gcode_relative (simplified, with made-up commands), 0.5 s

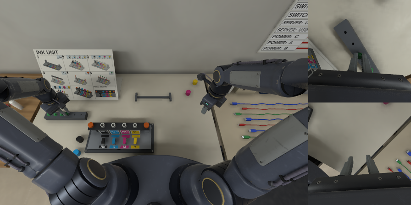R 376 -245 973, 0 0 -100, 68 -73 0, 35. L 419 487 857, 0 0 -100, -80 60 0, 10. Base. Head 0 57. Camera 43 1 1546, 54 0 -84, 0 -100 0

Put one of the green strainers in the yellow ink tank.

T2 G91 G1 X-19.6 Y-83.4 Z53.0 A0.1 B-0.2 C-2.3 S0.2
